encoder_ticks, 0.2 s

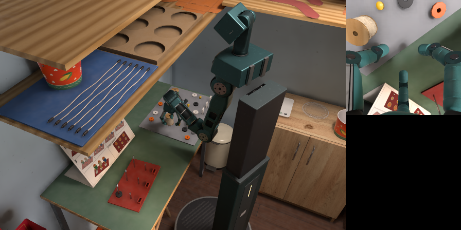R joints -18 4 125 -36 -105 -134, 400 38 996, 0 1 -100, -70 72 1, 57, tips 0 -37 153, 32 18 152, -32 19 152. Torso joints 794. Base. Camera -610 916 2223, 56 -50 -66, -66 -75 1
1847,2092,3471,1637,854,529,57,0,-37,153,32,18,152,-32,19,152,794,0,0,2048

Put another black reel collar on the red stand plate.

1953,2109,3428,1648,888,522,57,0,-36,153,32,19,152,-32,19,152,794,0,0,2048
